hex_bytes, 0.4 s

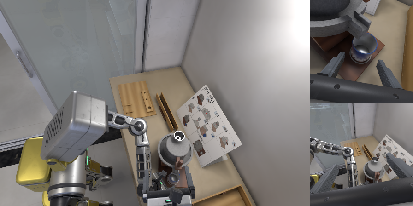R 101 594 163, 3 42 91, 97 -21 7, 110. L 192 1097 259, 63 68 37, 50 0 -86, 74. Base. Camera 1162, 9 81 57, 99 -11 0

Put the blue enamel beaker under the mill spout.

800800800800800800000804801511800800800539800800800
